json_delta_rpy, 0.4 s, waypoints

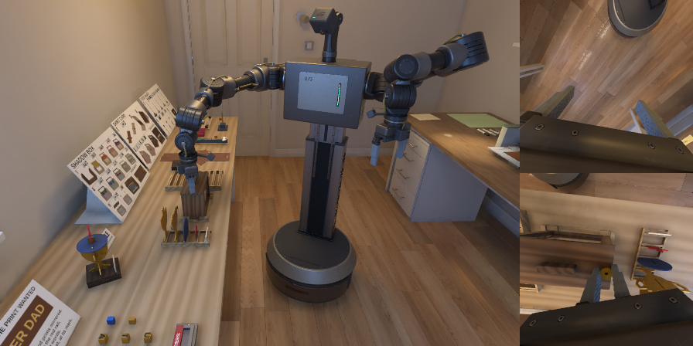R 661 -357 149, 0 0 -100, 72 70 0, 20. L 485 321 339, 0 0 -100, -78 63 0, 110. Base. Camera 1545 316 793, -81 -35 -47, -40 92 1

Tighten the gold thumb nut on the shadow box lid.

{"right": {"position": {"x": 0.2, "y": -0.1, "z": -1.0}, "rotation": {"roll": 0.0, "pitch": 0.0, "yaw": 10.3}, "grip": 0.32}, "left": {"position": {"x": 0.3, "y": 0.0, "z": -0.2}}, "base": {"forward": -0.1, "left": 0.0, "turn_left": 0.0}}
